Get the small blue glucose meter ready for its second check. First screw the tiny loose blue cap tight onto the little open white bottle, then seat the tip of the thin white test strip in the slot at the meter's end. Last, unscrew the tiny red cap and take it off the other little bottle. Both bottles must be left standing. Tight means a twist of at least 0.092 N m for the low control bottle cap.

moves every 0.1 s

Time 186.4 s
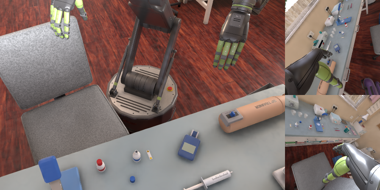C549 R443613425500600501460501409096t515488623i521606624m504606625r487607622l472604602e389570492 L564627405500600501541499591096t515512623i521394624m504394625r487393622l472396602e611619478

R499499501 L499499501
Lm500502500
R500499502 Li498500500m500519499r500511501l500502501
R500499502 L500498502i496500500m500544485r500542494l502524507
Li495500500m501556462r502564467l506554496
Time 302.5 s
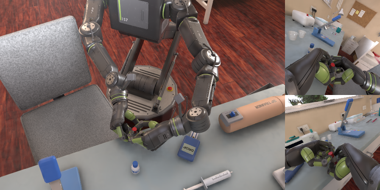C549 R496678355565554448447484417008t518531606i518563607m506544564r490541558l478542552e442652469 L490670358423544546553502585003t517467606i519443608m506455564r490457557l479458552e561656428

Rl500500499 Lm500500499r500500499l500500499
Rr500501499
Rr500501499 Li506526479m500500499r500499499
hold
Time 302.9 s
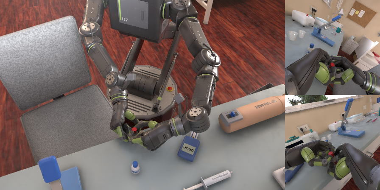C549 R496678355566554448447484417007t518532606i518564608m506545563r490542556l478542551e442652469 L490670358423544546553502585002t517466606i518442608m506455563r490457556l478458551e561656428

hold
L500499501500494499500
L501498501500485499500
L502498501500480500500e541501515
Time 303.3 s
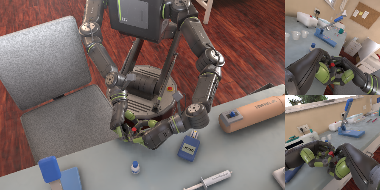C549 R496678355566554448447484417007t518532606i518564608m506545563r490543556l478542551e442652469 L490671358419545539544502590002t517466606i519442609m506455563r490457556l478458551e569657430

L501498501500480500500
L501498501500484500500
L501498500500488500500
L501498500500489500500
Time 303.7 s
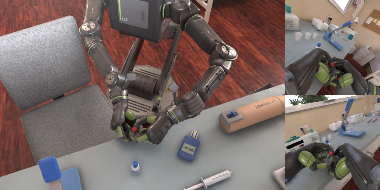C549 R496678356566554448447484417005t517533605i518564608m506545563r490543556l478542551e443652469 L490671357413545519522501597002t517465606i519442609m506455563r490457556l478458551e580655435

L501498500500489500500
L501498500499490500500
Rt503522487i506473481 L501498500499490500500
L501498500500489500500
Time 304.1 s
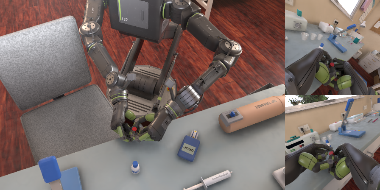C549 R496678356566554448447484417005t517534604i518564609m506545563r490543556l478542551e443652469 L490671357411545508510502600002t516465606i519442609m506455563r490457556l478458551e584651436

L502498500500490500500
L502499500500490500500t505476485i506527477
L501499500500490500500
L500499501500488500500
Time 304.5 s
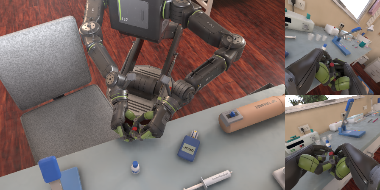C549 R496678356566554448447484417005t516535604i518564609m506545563r490543556l478542551e443652469 L490671357411545494494501600002t515465605i519442609m506455563r490457556l478458551e586645437

L500499500500486500500
L501499499499485500500
Rt506520489i506472480 L502499499499485500500e496522500
L502499498499485500500
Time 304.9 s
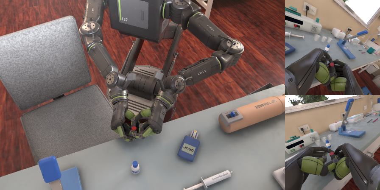C549 R496678356566554448447484417004t517535604i518562609m506545562r490543556l478542551e443652469 L489671357413545479477501597002t516465605i519442609m506455563r490457556l478458551e585652438

L503498498499489501500
hold
hold
L501498500t506479488i506524480
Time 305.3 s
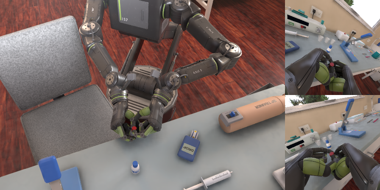C549 R496678356566554448448484416003t518535605i518561609m506546562r490543556l478542551e443652469 L489670357415544470467501594002t515465605i519442609m506455563r490457556l478458551e585655437

L499498502t502491496i502512493
Lt500501500i500499500
L499499501500501499500t500503500i500498500
L499500501500510499500t500505500i500496499
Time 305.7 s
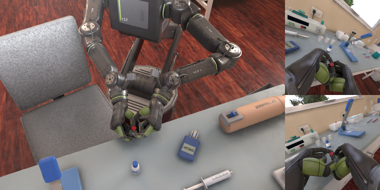C549 R496678356566554448447484417003t519534605i518560609m506545561r490543556l478542551e442652469 L489670357416544470467501594004t515466605i518439610m506455563r490457556l478458551e585655437

L498500501499519499500t500510502i499491498m500501504r500502503l501502502e506480501
Rt502522487i506477480 L499499501499518499500t501512502i499491497m500502507r500501503l501503503
L500497501499513500500t500513502i499495498m500501509r500502506l500502505
L500498502500510500500t501513502i500500499
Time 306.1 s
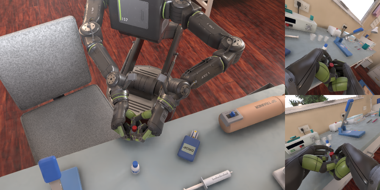C549 R497677356565554447447483417003t520533606i518558607m506545561r490543556l478542551e443652469 L489671357411545490490502600011t517470605i517431607m506457569r490458560l479461554e586647437

Ri505479482m500500502 L500498503500509499500t500513502i500502500m500499504l500500502e498492498
L500497503499509499500t500513501m500500502r500500502l501500502
Rt500524484i505480484 L499498503499510500500m500500502r500500502
L498498502499510500500r500500502
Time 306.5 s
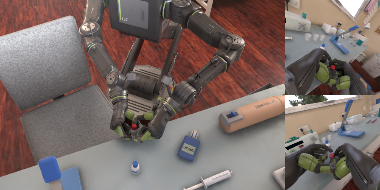C549 R496678355565554447446483417001t521533607i520553604m506546560r490543556l478542551e442652469 L489670358411545502504502600021t518481606i517433607m506457574r490459563l479461557e585646437

Rt501528480i504482488 L499499501500510500500t500503500r500500502l500500502
Rt500525482i503486494m501500503 L499499501500516499500t500499500
Rt498520486i501491498r500501499 L500499500500522499500
Rt499521485i502490496 L499498500499525499500t500496499r500501501
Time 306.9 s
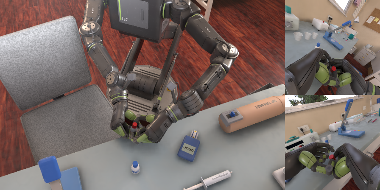C549 R496678355565554447447484417000t522537608i520548603m506545559r490543556l478542551e443652469 L489671358413546520523501597023t518483607i517433607m506457574r490459565l479461559e578654434

Rt499524484i503487493m500500503r500501500 L499498500499523500500t500495499
Ri503486491 L499499501500521500500t500495498
Rt499525483 L500499502500516499500t500495499
Rt499525482i504485488m500499503 L499498502499509499500t499496499
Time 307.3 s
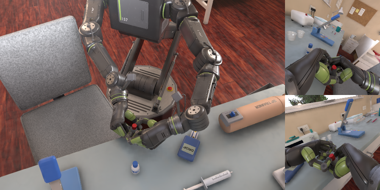C549 R496678355565554447446484417000t522538609i520547606m506546560r490544556l478542551e442652469 L489670359426546548555502583018t518477605i517433607m506457574r490460566l479461559e561654427

Rt499525482 L500498502
Ri504485487 Lt499499501
Ri504485485
hold
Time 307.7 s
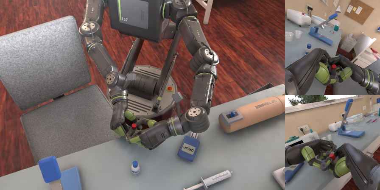C549 R496678355565554447447484417000t523539609i520547608m506546560r490544556l478542551e442652469 L489670359427547550557502582016t517475606i517433607m506457574r490460566l479461559e559653427

hold
L500498504501499501500
L500498507502499502500
L500498507501499502500t500499500
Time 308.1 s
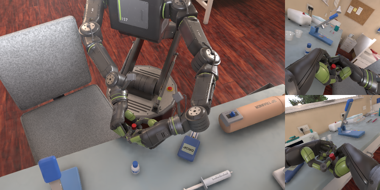C549 R496678355565554447447484417000t523539609i520547608m506546560r490544556l478542551e442652469 L489670360426545550556502583016t517475606i517433607m506457574r490460566l479461559e561654428

L500498506t500498500
L500498504501499501500
hold
L500499502500500500500
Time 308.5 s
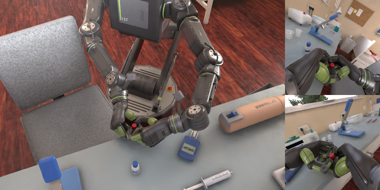C549 R496678355565554447447484417000t523539609i520547608m506546560r490544556l478542551e442652469 L489670361425543549555502583014t517474606i517433607m506457574r490460566l479461559e564656428

L500498501
hold
hold
L500499502
L501499501t501496500i501505500
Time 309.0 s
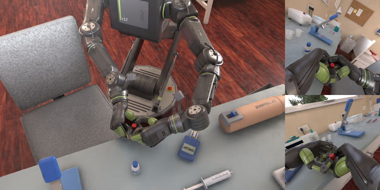C549 R496678355565554447447484417000t523539609i520547608m506546560r490544556l478542551e442652469 L490670361425544549556502583014t517474606i517433607m506457574r490460566l479461559e564655428

hold
hold
L500498502t500498500i500505500
Lt500498500
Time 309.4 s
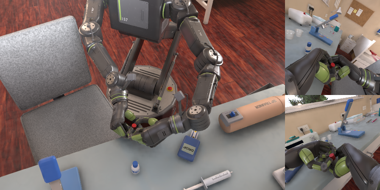C549 R496678355565554447447484417000t523539609i520547608m506546560r490544556l478542551e442652469 L490670361425544549556502583007t518469606i518439608m506457574r490460566l479461559e564655428

Lt500498500i500505500
Lt500497500i500502500
Lt500501500i500501500
Lt500499498i500503498m500500499r500500499
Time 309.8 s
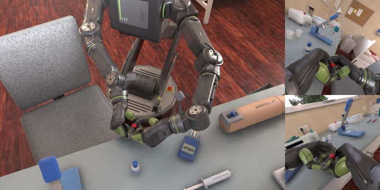C549 R496678355565554447447484417000t523539609i520547608m506546560r490544556l478542551e442652469 L490670361425544549556502583005t518468607i518440608m506457574r490460566l479461559e564655428

Lt500496497i501505497m500500497r500500497l501499498
Lt501494497i501506497
Lm500500497r500500497l501499497
Li501507497m500500497r500500497
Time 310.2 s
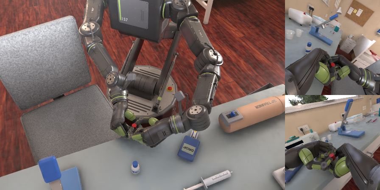C549 R496678355565554447446484417000t523539609i520547608m506546560r490544556l478542551e442652469 L490670361425544549556502583003t518467606i518441608m506456571r490460563l479460557e564655428

Lm500500497r500500497l500500498
Lm500500497r500500497l500500498
Rt499524483i504485486m501500502
Rt498516488i502493491m501498504r500499502l500499501 Lm500500497r500499497l500499498
Rt495499495i499510498m500499506r500498506l500499503
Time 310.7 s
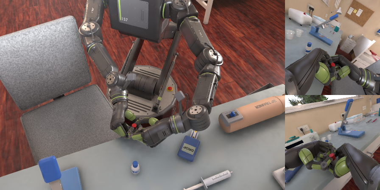C549 R496678355565554447446484417000t524539609i520547607m506546560r490543556l478541551e442652469 L490670361425544549556502583003t518467606i518441608m506456567r490460559l479460554e564655428

Rt494487499i497522500m500498510r500496507l501497506 Lt500496498m500500497r500499498l500499498
Rt494484498i497524501m500498511r500498507l501498507
Rt493486497m500499510r500499505l501499505 Lm500499498r500499498l500499498
Rt492491497i499505501m500500507r500500502
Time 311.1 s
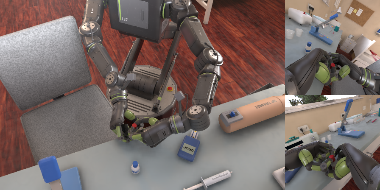C549 R496677355565554447446484417019t520523608i517571607m506544569r490540565l479539558e442652469 L490670361425544550556502583004t519468607i518442607m506456564r490459557l478459552e564656428

Rm500500507r500500502l500500501
Rt496498498i500499500m500500507r500500501l500500501 Lt499494497m500499499r499498499
Rt499501499m500500507
Rt500502499
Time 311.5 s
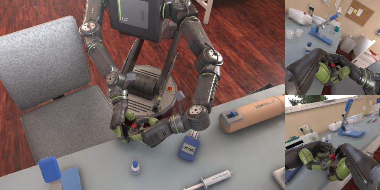C549 R496678355565554447447484417024t514519606i517571608m506544577r490540566l478539560e442652469 L490670361425544549556502583004t518468607i518442607m506455563r490457556l478458551e564655428

Rt501503499 L500498500499500499500
Rt501503499
Rt501503499m500498501 L500499499500500498500
Rt501503499m500498500 L500499498500500497500
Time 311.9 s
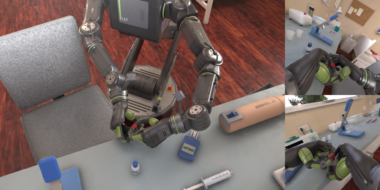C549 R496678355565554447446484417022t516520606i517571608m506545579r490540566l478539560e442652469 L490670360425545549556501583004t518468607i518442607m506455563r490457556l478458551e563655428

Rt501504499m500498499 L500499497499500497500
Rm500498499 L500499497499500497500
Rt499504499m500498498 L501499497499500497500
L501499497499500497500
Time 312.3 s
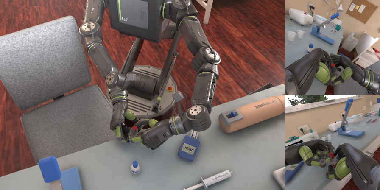C549 R496678355565554447446484417021t518522606i517571608m506544579r490540566l478539560e443652469 L491670358428549549556499583005t520468607i518442607m506455563r490457556l478458551e560652427

Rt499504498m500499498 L500499498499500497500
Rt498504498m500499497 L500499498499500497500
Rt498504498m501499496
Rt498504498 Lt497493495i501505498
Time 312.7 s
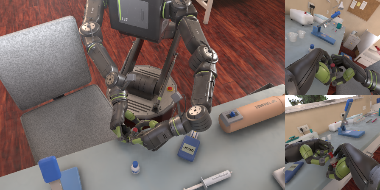C549 R496678355565554447446484417020t518522606i517571608m506545577r490540566l478539560e443652469 L491670357430552549556498583005t520469608i518442608m506455563r490457556l478458551e558651426

Rm500498496
Rt498504498m500498496
hold
Rt497505498m500497496
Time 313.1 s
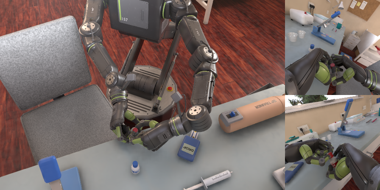C549 R496678355565554447446484417020t518523606i517571608m506545575r490540566l478539560e443652469 L491670357430552549556498583005t520468607i518441608m506455563r490457556l478458551e558651426

hold
Rm500496497
hold
hold
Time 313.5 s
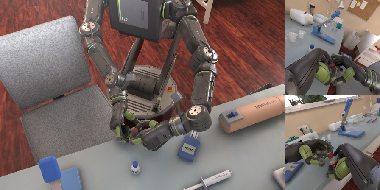C549 R495678355565554447446484417020t517523607i517571608m506544573r490540566l478539560e442652469 L491670357430552549556498583006t520468607i518441609m506455563r490457556l478458551e558651426

hold
Rm501497499
Rt497506497
R502497502m501496500 L498498504t496493496i501507496
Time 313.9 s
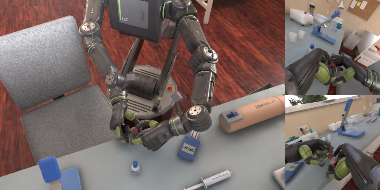C549 R495678355565554447446484417020t517522607i517571608m506544572r490540566l478539560e442652469 L491670357430552549556498583006t520468607i518441609m506455563r490457556l478458551e558651426

R502497500 L497498506
R503497500 L497498506
R503497500t497507496m500497501 L497499505
R503497500 L497500504
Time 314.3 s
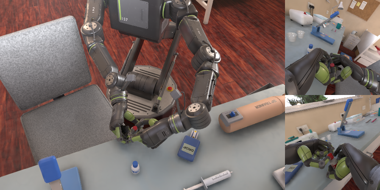C549 R495678355565554447446484417020t517522607i517571608m507543573r490540566l478538559e445651469 L491670359430552548556498583005t517468607i518441608m506455563r490457556l478458551e561651427

Rl501501501 L498501504
Rm500497502 L498501503
L498501503
Rm500498502
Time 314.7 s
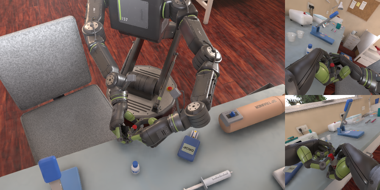C549 R495678354564555446445484418019t517522607i517571608m506543573r490540566l479538559e446651470 L490669360429552548555498583004t516467606i518441608m506455563r490457556l478458551e562652427

R503498501l501502502
Rm500498502
R503498501
Lt501495497
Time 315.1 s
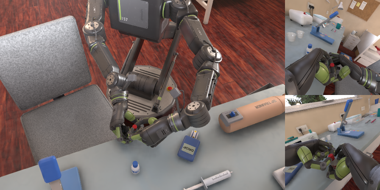C549 R495677354564555446445484418020t517522607i517571608m506543574r490540566l479539559e447651469 L490669360429552548555498583004t516467606i518441608m506455563r490457556l478458551e562652427

Rl501501502
Rt495500499i499508501
R501499501t494497500m501498501 L499501502
R500499502t494496500i499507501
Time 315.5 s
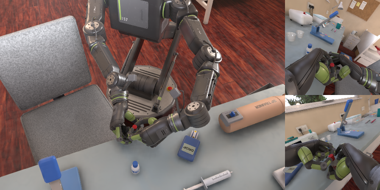C549 R495677354564555446445484418024t514520608i516576608m506543575r490540566l480539560e447651469 L490670360429552548556498583004t517467606i518441608m506455563r490457556l478458551e562652427

R499499502t495497500 L499499501
Rt497497500l500502501
R498499502t499498500 L499497501
Rt501498500
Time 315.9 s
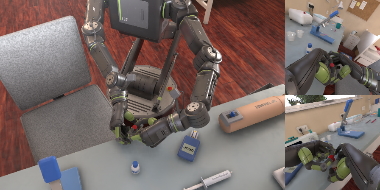C549 R495677354564555447446484418030t511515608i516579609m507542576r490540566l480540560e445651469 L490670360429552548556498583004t517467607i518441608m506455563r490457556l478458551e562652427

Rt502499500
Rt502499500l501500501
R499500501t502500500m499500500
Rt502500500m499501500
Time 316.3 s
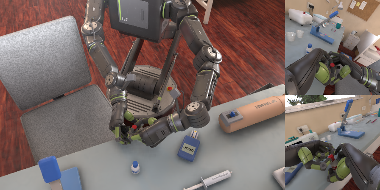C549 R495677354565555447446484417031t513514608i516579609m507541576r490540566l480540560e445651469 L490670360429552548556498583004t517467607i518441608m506455563r490457556l478458551e562652427

Rt502500500m499502499l500500501
Rm500502499
hold
Rl500500501
hold
hold
Rl500500501
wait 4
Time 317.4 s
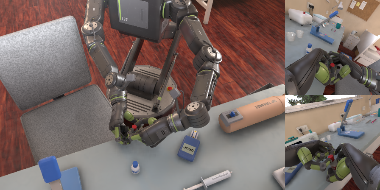C549 R495677354565555447446484418032t515514608i516579609m506544575r490540566l479539560e445651469 L490670360429552548556498583004t517467606i518441608m506455563r490457556l478458551e562652427

Rl501500500
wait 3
Rl500501500 Lt501494497i501506498
hold
hold
Rl501500500
hold
hold
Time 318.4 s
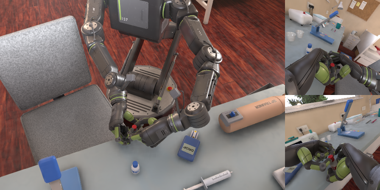C549 R495677354565555447446484417032t515514608i516579609m506544575r490540566l480539560e445651469 L490670360429552548556498583004t517467606i518441608m506455563r490457556l478458551e562652427

hold
Rt500500501i499501502l501501500
R500500503t500495507i500505507
R500499504i500505507
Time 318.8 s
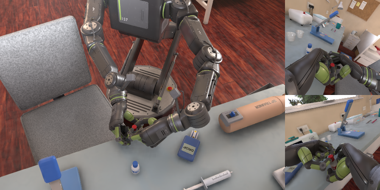C549 R495677354565555447446484417036t515512612i515582613m506544575r490540566l480540560e444651469 L490670360429552548556498583004t517467606i518441608m506455563r490457556l478458551e562652427

R499499504
R499499504 L499498502
Rl500499500
hold
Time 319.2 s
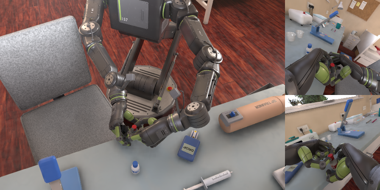C549 R495677355565554447446484417040t515509615i515584616m506544575r490540566l480540560e442651469 L490670360429552548556498583004t517467606i518441608m506455563r490457556l478458551e562652427

hold
L500498500498500499500
L501498498497500499500
Rl499500500 L501498498497500499500
L500498499498500499500
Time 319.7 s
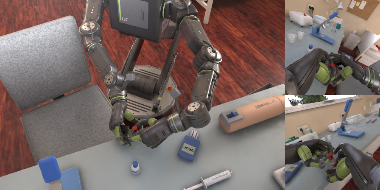C549 R495677355565554447447484417040t515509615i515584616m506544575r490540566l479539560e442651469 L491670359430554547556500583004t517467606i518441608m506455563r490457556l478458551e562652427

R501499503 L500498498498500499500t502495497i501506497
R502499503 L501499498497500498500
R501499503 L501499499497500498500
R501499503 L500499499498500499500
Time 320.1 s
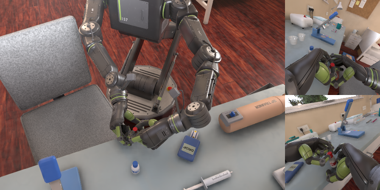C549 R496677355565554447447484417040t515509615i515584616m506544575r490540566l478539560e442652469 L491670357431557545556502583004t518467606i518441608m506455563r490457556l478458551e561651427

hold
hold
hold
Rt501510492i501488491
Rt501512491
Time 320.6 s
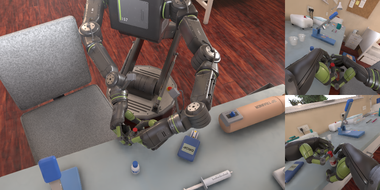C549 R496678355565554447447484417036t516511614i516581614m506544575r490540566l478539560e442652469 L491670357432558545556502583004t518467606i518441608m506455563r490457556l478458551e560651427

Rt501511492i501490493
Rt500501500i500500499m500500499
Rt501511496i502490496m500500497r500500498l501500498
Rt500500499i500497499m500500499r500500499l501500500
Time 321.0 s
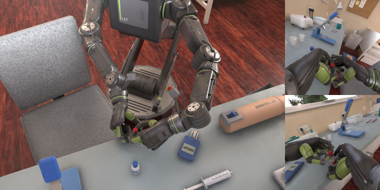C549 R496678355565554447447484417021t516521607i517571607m506544573r490540566l478539559e442652469 L491670357432558545556502583004t518467606i518441608m506455563r490457556l478458551e560651427

Rt501508496i502490496m500500498r500501498l500500498
Rt500497501i499504502m500500502r500500501l500500501
hold
Ri499506503
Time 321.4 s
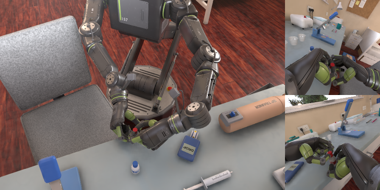C549 R496678355565554447447484417016t517524606i517569607m506543574r490540566l479539559e442652469 L491670357432558545556502583004t518467606i518441608m506455563r490457556l478458551e560651427

hold
hold
L499499502t500492495i502509495
R499498503t501506500i501494500 L499500502t500490494i502511494
Rt501512500i501488500 Lt500488494i502512494
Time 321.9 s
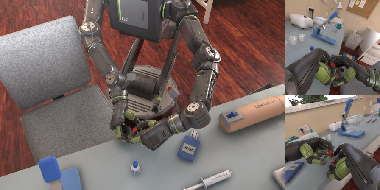C549 R496678356565554447446484417018t517524606i517570608m506544574r490540566l479539560e442652469 L491670357432558545556502583004t518467606i518441608m506455563r490457556l478458551e560651427

Ri501488500 Lt501488494
Rt500506500i500499499
Rt500499497i501496496m500500499r500500499l500500499
Rt500504495i502491494m500500497r500500497l500500497
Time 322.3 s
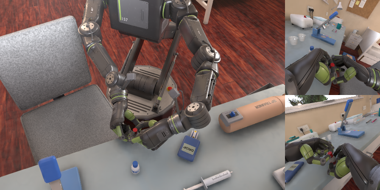C549 R496677356565554447446484417010t517530608i517566608m506544574r490540566l479539559e442652469 L491670357431558544556502583004t518467606i518441608m506455563r490457556l478458551e560651427

Rt500507495i502487494l501500497
Ri502489495m500500497r500500497
Rt500511496i502487495m500500497r500500497l501501498
Ri502488495m500500497l501500498
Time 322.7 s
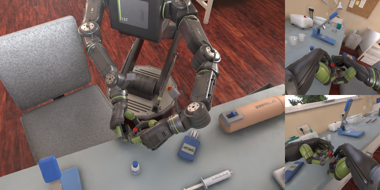C549 R496678356565554447446484417010t518529606i518564607m506544571r490540563l479539557e442652469 L491670357431558544556502583004t518467607i518442608m506455563r490457556l478458551e560651427

Rm500500497r500500497l500500498
Rt501514493i503485493m500500497r500500497l500500498 Lt501485492i503514492
Rt502522488i505478487m500500497l500500498 Lt503477486i505521485m500501501r500500501
Rt503526484i506475483m500500497r500501498l500501498 L499499503t503473482i506524481
